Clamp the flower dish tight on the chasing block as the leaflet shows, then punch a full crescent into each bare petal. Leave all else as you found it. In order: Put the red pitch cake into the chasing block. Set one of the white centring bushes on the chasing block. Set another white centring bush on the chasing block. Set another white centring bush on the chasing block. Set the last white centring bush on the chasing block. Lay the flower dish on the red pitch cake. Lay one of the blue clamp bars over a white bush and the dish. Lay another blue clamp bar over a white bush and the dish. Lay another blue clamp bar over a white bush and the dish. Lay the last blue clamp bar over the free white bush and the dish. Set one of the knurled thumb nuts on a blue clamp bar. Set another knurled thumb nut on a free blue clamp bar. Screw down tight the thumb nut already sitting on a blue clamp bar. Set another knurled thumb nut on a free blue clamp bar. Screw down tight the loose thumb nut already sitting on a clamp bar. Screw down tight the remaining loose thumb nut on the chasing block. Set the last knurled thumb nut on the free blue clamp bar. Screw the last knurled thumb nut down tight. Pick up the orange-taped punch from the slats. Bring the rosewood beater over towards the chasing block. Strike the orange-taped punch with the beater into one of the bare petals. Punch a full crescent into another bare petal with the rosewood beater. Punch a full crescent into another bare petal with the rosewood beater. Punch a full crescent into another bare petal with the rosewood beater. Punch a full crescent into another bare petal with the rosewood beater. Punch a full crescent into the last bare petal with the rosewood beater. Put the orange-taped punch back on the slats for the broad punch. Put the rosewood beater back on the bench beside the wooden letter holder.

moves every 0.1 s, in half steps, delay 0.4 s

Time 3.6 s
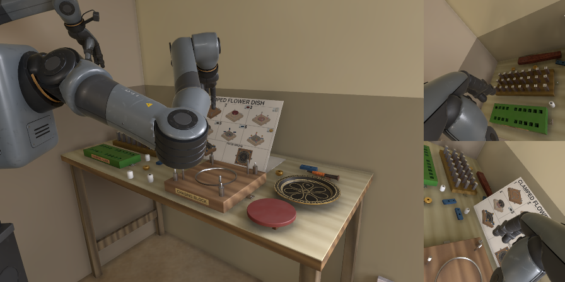C517 R489541477501600500495500600096t517487622i529606624m506607625r482607621e484534374 L388502518500600501504501400096t517513622i529394623m506393625r482393621e305471474

B501499475
R501496491 L502496493 B500499466
B499499458
B499499450
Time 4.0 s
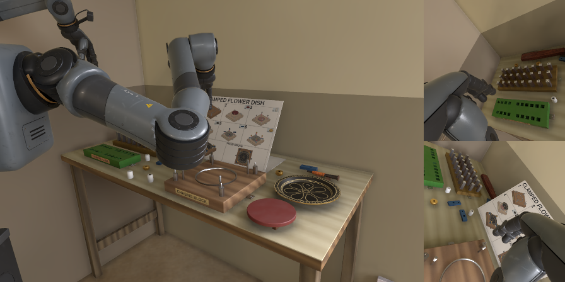C517 R488542476501600500494500600096t517487622i529606623m506607625r482607621e484535373 L387503516500600501505501400096t517513622i529394623m506393625r482393621e302471467

B500499444
R503502501 L503502503 B500499437
B500499431
L501498497 B500499426
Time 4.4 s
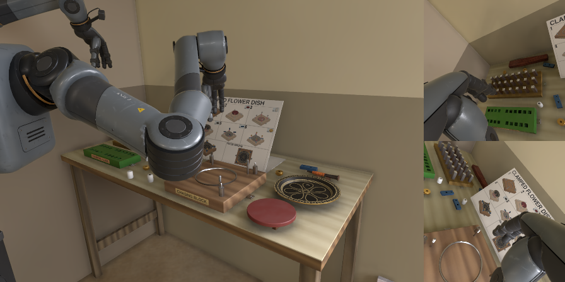C517 R497541461501600500504500600096t517487622i529606623m506607625r482607621e482535362 L401502512500600501495501400096t517513622i529394623m506393625r482393621e311471473

R499498496 B500499422
B500499419
B499499417
B499499418
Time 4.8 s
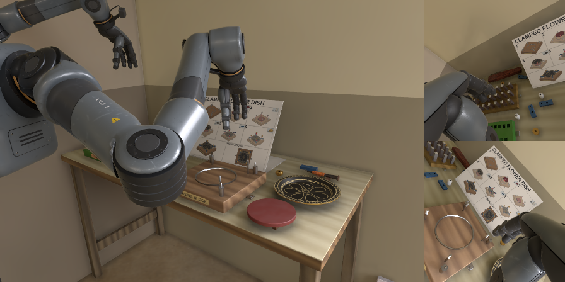C517 R510542436500600500524500597096t517487622i529606623m506607625r482607621e476535341 L426503504500600500476500403096t517513622i529394623m506393625r482393621e328471482

B499499418
B500499417
B500499420
R500500500 B499499424
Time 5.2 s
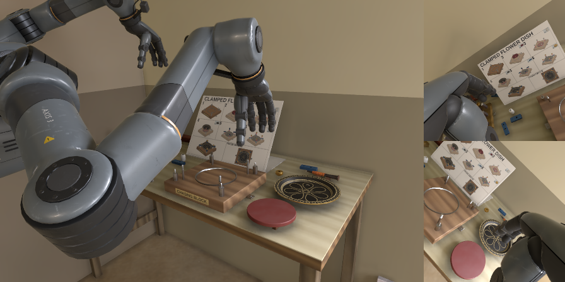C517 R519542400500600500546500589096t517487622i529606623m506607625r482607621e463535317 L454503487500600500453500412096t517513622i529394623m506393625r482393621e353471489

B499499429
B499499433
R498498501 B499499439
B499499446
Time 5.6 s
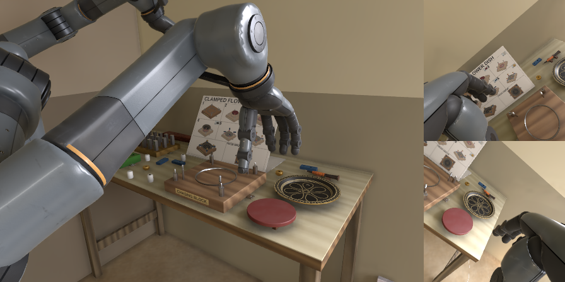C517 R518541363500600500566500575096t517487622i529606623m506607625r482607621e444535296 L476503463501600500433501426096t517513622i529394623m506393625r482393621e379471490

B499499454
L499500503 B499499462
B499499471
R499498504 L497500503 B500499479
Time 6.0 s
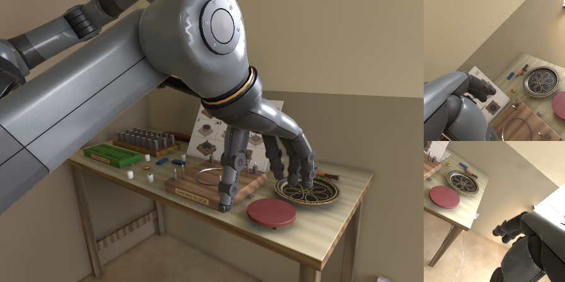C517 R511541335500600500579500561096t517487622i529606623m506607625r482607621e425535283 L489503441501600500420501440096t517513622i529394623m506393625r482393621e400471485

B500499488
R501500504 L499500504
hold
hold
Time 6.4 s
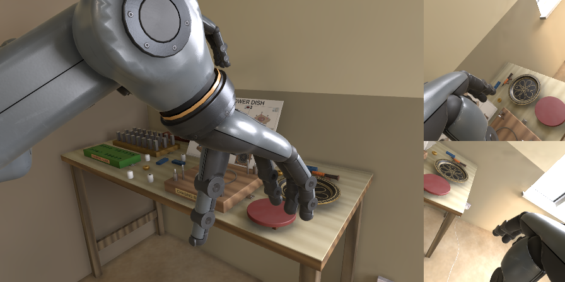C517 R505541320500600500586500552096t517487622i529606623m506607625r482607621e413535276 L495503428501600500414501449096t517513622i529394623m506393625r482393621e412471481

hold
hold
hold
hold
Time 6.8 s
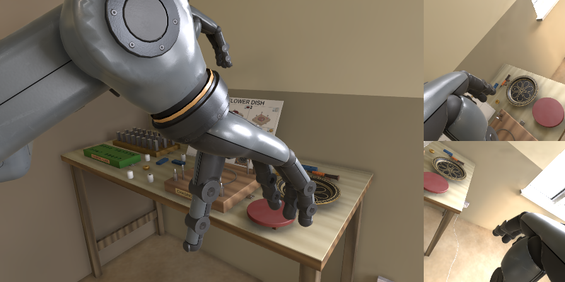C517 R505541318500600500586500551096t517487622i529606623m506607625r482607621e411535275 L495503427501600500413501450096t517513622i529394623m506393625r482393621e414471480

hold
B500500500
Lm500513500r500505501
Lm500539491r502527499
Li500501500m500556469r505559479
Lm500547455r504559453
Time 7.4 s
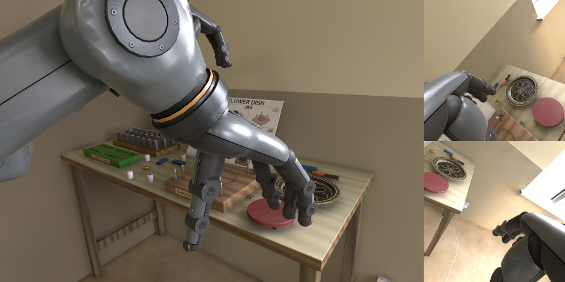C517 R505541318500600500586500551096t517487622i529606623m506607625r482607621e411535275 L495503427501600500413501450096t517513622i529394623m506393625r482393621e414471480

Lm500524461r502536449
hold
Lm500501492
Lr500500496
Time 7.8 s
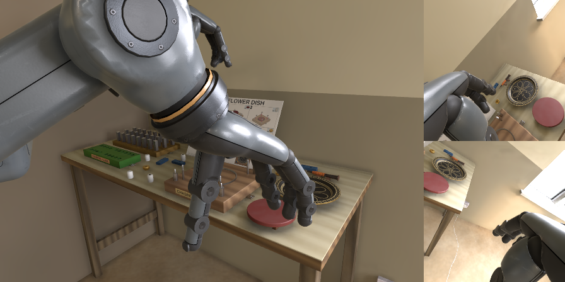C517 R505541318500600500586500551096t517487622i529606623m506607625r482607621e411535275 L495503426501600500413501450083t517513622i529394624m506432615r485424619e414471480

Lm500500499
Rm500487500r500495501
Rm500461491r502473499
Ri500499500m500444469r505441478
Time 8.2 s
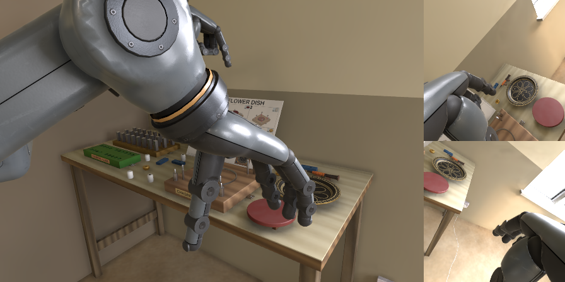C517 R505541318500600500586500551096t517487622i529606623m506607625r482607621e411535275 L495503427501600500413501450071t517513622i529395624m506456576r487460568e414471480

Rm500453455r504441453
Rm500476461r502465448
hold
Rm500499492r500499491
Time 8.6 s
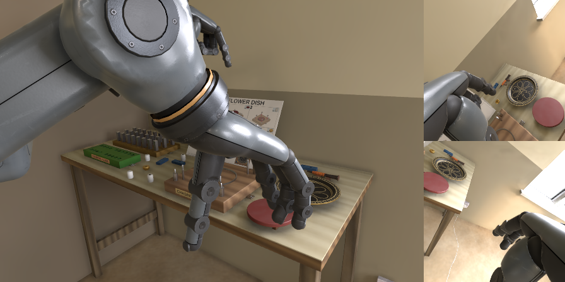C517 R505541318500600500586500551089t517487622i529606624m506580621r484589622e411535275 L495503427501600500413501450071t517513622i529395624m506456575r487460567e414471480

Rr500500497
Rm500500499
L500504494496500499500
L500508481485498501500
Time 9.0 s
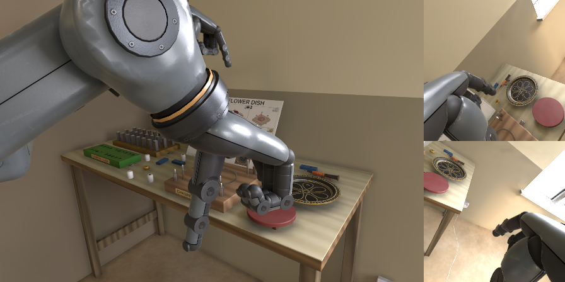C517 R505541318500600500586500551071t517487622i529605624m506544576r487541568e411535275 L495503427501600500413501450071t517513622i529395624m506456575r487460567e414471480

L500514464473498501500e505512502
L501518449460496501500e506516504
L498520435449492505500e507526508
L498516420437488507500e510534509
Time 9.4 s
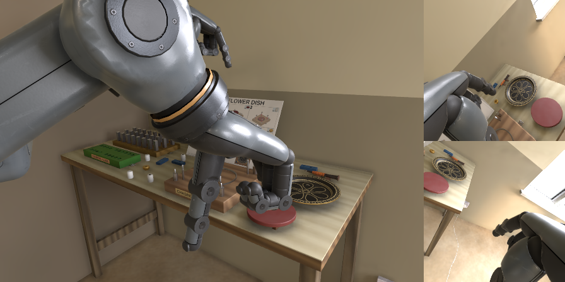C517 R505541318500600500586500551071t517487622i529605624m506544575r487540567e411535275 L495503425501600497413499450071t517513622i529395624m506456575r487460567e414471480

L496506410424482512500e510542511
L496492404411476518500e510546511
L497474408402470528500e508550512
L502452415392462538500e508556512
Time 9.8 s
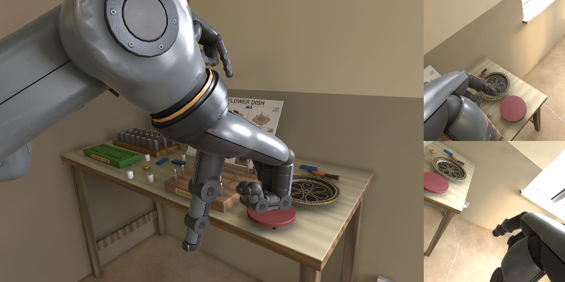C517 R505541318500600500586500551071t517487622i529605624m506544575r487540567e411535275 L495507412499594466416481449071t517513622i529395624m506456575r487460567e415475481

L512432432384456551500e507564513
L528418458378450564500e506570511
L549412494372446577500e500574513
L567418529368446589500e498576511
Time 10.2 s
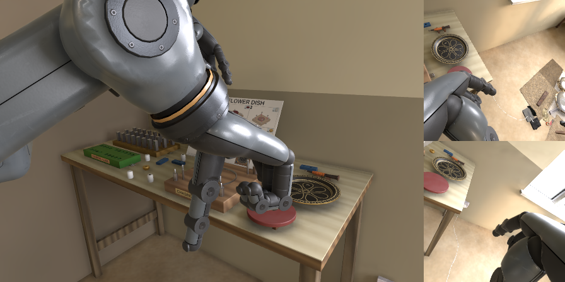C517 R505541318500600500586500551071t517487622i529605624m506544575r487540567e411535275 L494502390499552415432437462071t517513622i529395624m506456575r487460567e418485483

L586436570364448601500e494584508
L602460604364450603500e491580505
L609492631366450602500e490576501
L607528647368452601500e487570500
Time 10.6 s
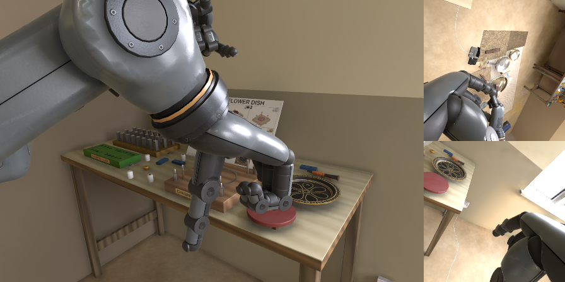C517 R505541318500600500586500551071t517487622i529605624m506544575r487540567e411535275 L503482383531472409480405523071t517513622i529395624m506456575r487460567e419498485

L599570656364452601500
L584612655364454601500
L560644642370456594500
L537672625373454591500
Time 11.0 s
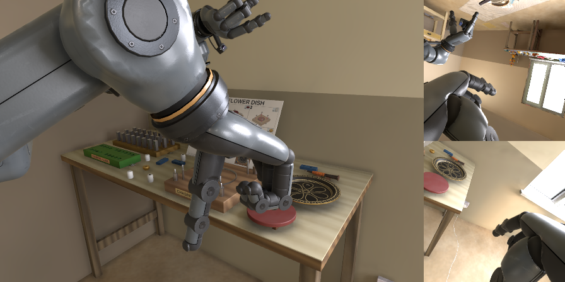C517 R505541318500600500586500551071t517487622i529605624m506544575r487540567e411535275 L527475409587457475511468594071t517513622i529395624m506456575r487460567e417514486

L512682600380452587500
L492684579389452581500e480554490
L476672557401452575500e480542492
L465654544418454567500e482536491
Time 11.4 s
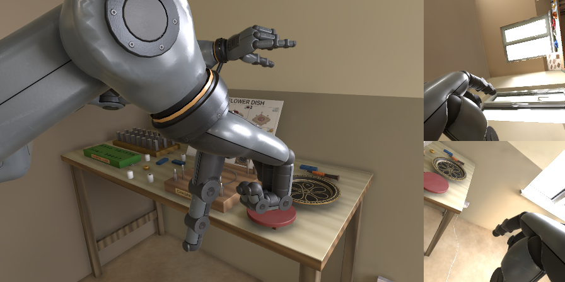C517 R505541318500600500586500551071t517487622i529605624m506544575r487540567e411535275 L543503442594529517469557576071t517513622i529395623m506456575r487460567e414527486

L456630530432458560500e485530493
L455606522446462553500e489522493
L456588513456466545500e492518494
L460574508465470540500e492516494
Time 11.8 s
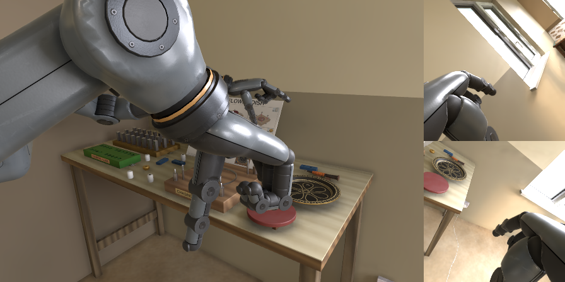C517 R505541318500600500586500551071t517487622i529605624m506544575r487540567e411535275 L540543457556583496417556504071t517513622i529395623m506456575r487460567e409539484

L463558504473476533500e494512496
L471542502479482524500
L479526501486488515500
L490514501493494509500
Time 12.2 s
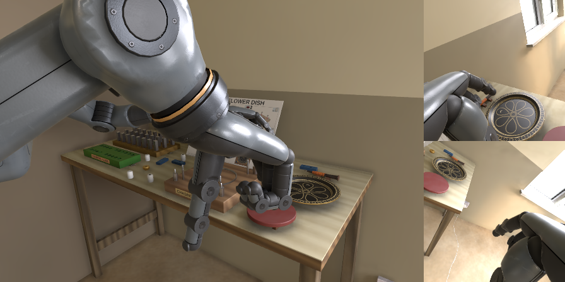C517 R505541318500600500586500551071t517487622i529605624m506544575r487540567e411535275 L529566460528592472408517464071t517513622i529395624m506456575r487460567e406545483

L498504501
L500500500
hold
hold
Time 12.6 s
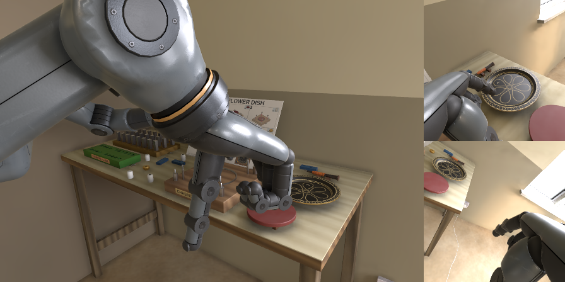C517 R505541318500600500586500551071t517487622i529605624m506544575r487540567e411535275 L523574460517590461412496452071t517513622i529395623m506456575r487460567e405547482

R510514524503502501500t500504501i499491501 L506528487t500496501i499509501
R521530548505504502500t500509502i499486502 L517558475502500499500t500491502i499514502
R531542565508506504500t500511501i499485501 L524584464t500489501i499516501
R537548576510508505500t500512500i499487500 L527590461t500488500i499513500
R537550580510508505500t500512500i499489500 L522580465t500488500i499511500
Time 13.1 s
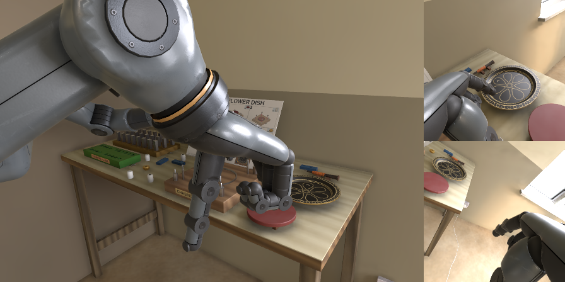C517 R505541318500600500586500551071t517487622i529605624m506544575r487540567e411535275 L523574460517590461412495452071t517513622i529395623m506456575r487460567e405547481

R535552581510508505500t500512500i500495500 L516560473502500499500t500488500i500505500
R535552581512508504500t500507500i500496500 L507532485t500493500i500504500
R537552582512508504500t500505500 Lt500495500
R537552582510508503500t500504500i500498500 Lt500496500
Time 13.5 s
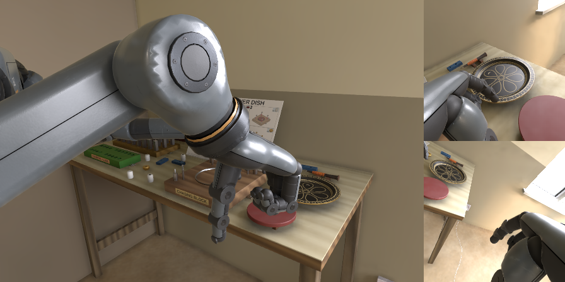C517 R511550332497600505588500547051t517499624i527588625m506544575r487540567e418534276 L528590453516591461412495452050t517501624i527413625m506456575r487460567e408551474

R537552582510508503500t500508500i499492499m500500499r500500499 Lt500492500i499508499m500500499r500500499
R537550582512508504500t499500500i500499500m500499500r500499500 Lt499500500i500501500m500501500r500499500
R537550580512508504500t500504500i500495500r500500499 Lt500496500i500505500r500500499
R537552580512508504500t500498500i500504500m500500501r500500501 Lt500502500i501496500m500500501r500500501
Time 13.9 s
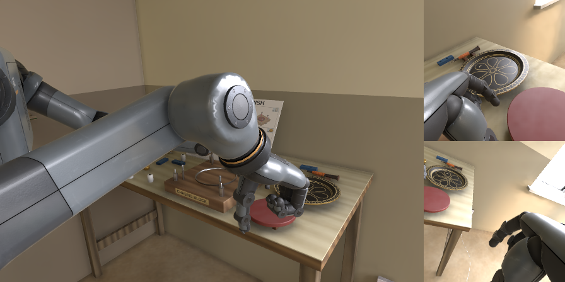C517 R518561349493599513591501542037t517509623i527581625m506544575r487540567e430533278 L530598450517591462412496452036t517491623i527419625m506456575r487460567e410551468

R537552582512508504500 Li500497500
R538552584511508502500
R538552584511510502500
R538552584512510504500
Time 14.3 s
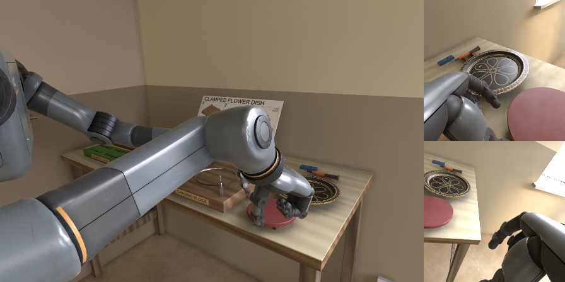C517 R526572367490597521593502537031t517513624i526577625m506543575r487540566e443536285 L530598450517591462412496452030t517487624i526423625m506457575r487459566e410551469

R537552582510508505500
R535552583510508505500
R534550579510508503500
R529542566509506501500
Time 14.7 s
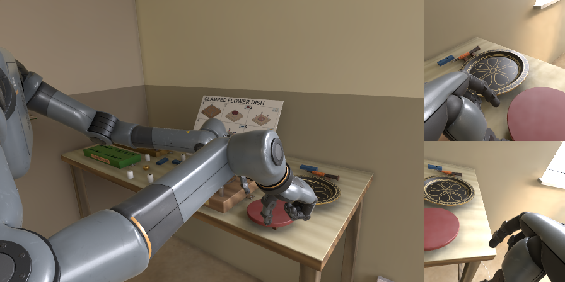C517 R534583385488595529595502531033t517513624i527580625m506544575r487540567e453546298 L530598450517591462412496452032t517487624i527420625m506456575r487460567e410551469

R522530550507506502500
R512516528
R503506509
hold
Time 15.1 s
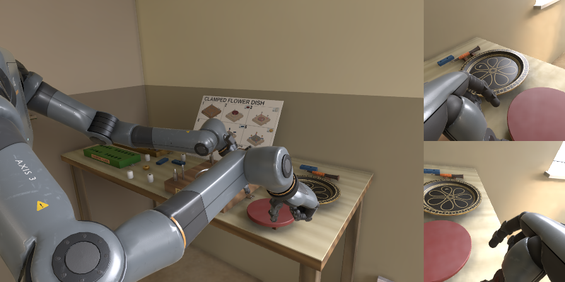C517 R542594403486592537597504526033t517512624i527580625m506544575r487540567e460554314 L530598450517591462412496452033t517487623i527420625m506456575r487460567e410551469

hold
R500512500502500499500 L500514500
R501524502502502499500 L500528500497498499500
R501528502 L500532500
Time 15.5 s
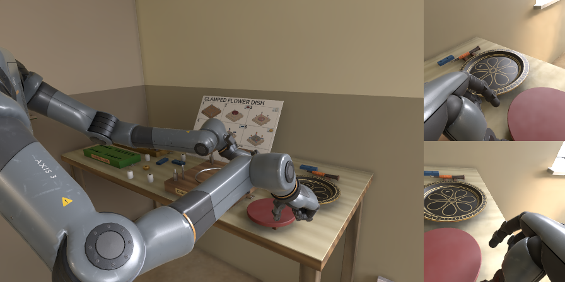C517 R545598410486591540597504523033t517512624i527580625m506544575r487540567e462557322 L530598450517591462412496452033t517487623i527420625m506456575r487460567e410551469

R500524500 L500528500
R500524500 L500524500
R498520501 L499520498
R498512505 L500512494
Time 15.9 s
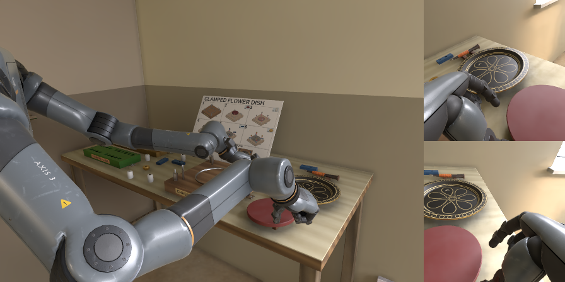C517 R545601410487590541597504523033t517512624i527580625m506544575r487540567e461558322 L530601450517591461413496452033t517487623i527420625m506456575r487460567e410552467

R495504510 L502504489
R496500514 L504500488
R496498512 L505500490e508492497
R495500510 L505500490
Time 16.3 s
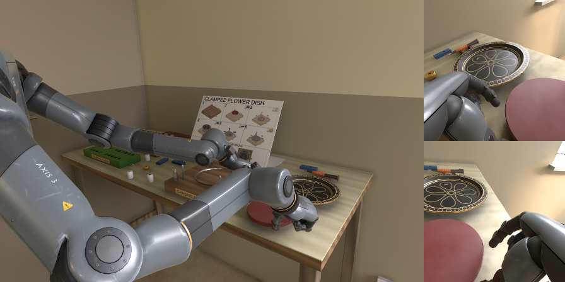C517 R545606410487590541597504522033t517512624i527580625m506544575r487540567e460559323 L530606450517590461413496451033t517487623i527420625m506456575r487460567e410553465

R495500510 L505498490
R495500510 L502498489
R495500510502500499500 L502500489
hold
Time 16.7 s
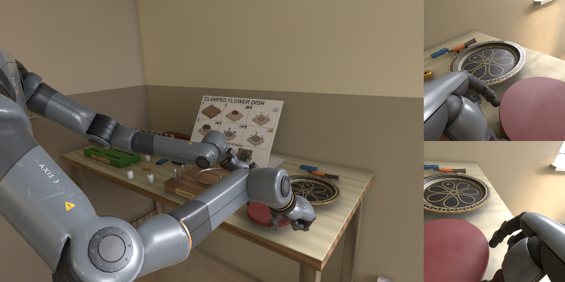C517 R544606412487590541597504522033t517512623i527580625m506544575r487540567e460560325 L531607447517590461413496451033t517487623i527420625m506456575r487460567e411552464

Rt503500501i500499501 Lt503500500
Ri500498501
Rt504500501 Lt504500501
R497496510 L503494490i500501501
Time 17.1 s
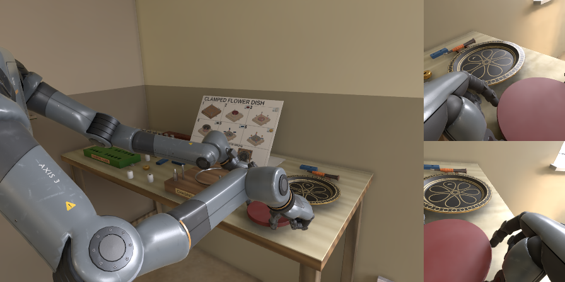C517 R544606413487590541597504522034t515512623i527581624m506544575r487540567e460560326 L531607447517591462413496451033t515488623i527419625m506456575r487460567e412552464

R497474510t503503500i500496500m500500499r500500499 L503472490t505500501
R496446508t502509499i499491499m500500497r500500497e512484487 L504446488
R494428508t503514498i499486498 L502428489t504499500i500502500
R493424509m500500497r500500497 L499422490t503495500i500506499m500500498r500500499
R491424516t503508499i499490498m500500497r500500497 L497422497t502490499i499510498m500500497r500500497e499484528
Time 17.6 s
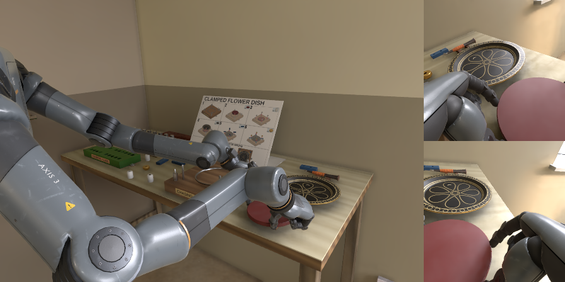C517 R544606413487590541598504522034t515512624i527581625m506544575r487540567e460560326 L531607447517591462413496451033t515488624i527419625m506456575r487460567e412552464

R486428526t503504500i499493499m500500497r500500497 L491428505497500499500e496482537
R478440546500490500500t504502500i500496499m500500497r500500497 L474438524500492500500t503493499i500506499m500500497r500500497
R468454566500482500500t504501500i500497500m500500497r500500497 L456454539500486500500t503496500i500503500m500500497r500500497
R458470585503478501500t504500500i500498500r500501499 L441472557497482499500t503498500i500501500m500500497r500500497
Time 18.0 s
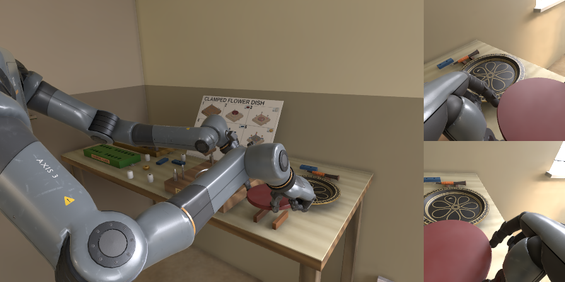C517 R544591413488590541598503521030t513516623i527580625m506544572r487540564e462557323 L531592447518591462413496451033t515488624i526421625m506456574r487460567e411550468

R453486595503476501500i500499500m500499500 L434488566497480499500t503499500i500501500m500500497
R450496600502476499500t504500500m500500502r500500502 L433496568498478501500t503500500i500501500m500500499r500499499
R450498600502476499500i500499500m500500503r500500503 L433498568500478500500m500500501r500499501e435518538
R450498598503476501500t504499500m500500503 L435496567500480500500t503500500i500501500m500500502
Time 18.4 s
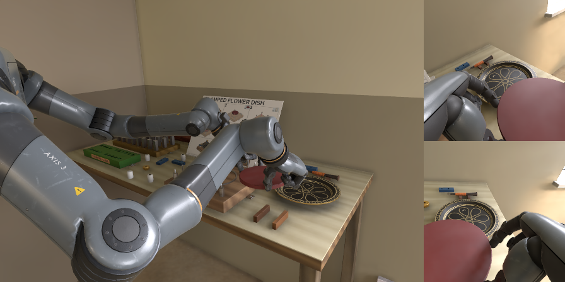C517 R539581422485591539596503529032t513514623i527580625m506544568r487540560e466554325 L524581455521591464417496444030t514486623i526421625m506456570r487460563e407550476

R448496599503476501500i500499500r500500502 L435496567499480498500t503501501i500500501m500500502r500500502
R446496601502476499500t503499501m500500502r500500502 L435496567497480499500m500500502r500501502
R446496601500476500500e511486568 L435498567498480501500m500500502
R446498601500476500500e510482571 L436498567500478500500t504500500i500500499
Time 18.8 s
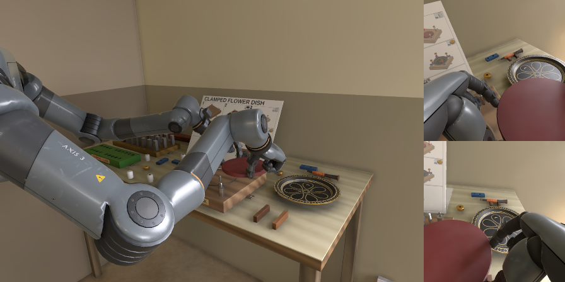C517 R530580442479591536590503544032t513514623i527581625m506544570r487541562e469554336 L510581471527591468428496431031t513486623i526421625m506456569r487459562e392555485

R450500594502478499500m500500501e503484569 L441500561500480500500m500500501r500500501
R457510577503482501500 L453510546500484500500m500500501
R467524556503488501500t503501500 L469524532499488498500r500500501
R478538535t504502500i500498500m500500499 L484538516
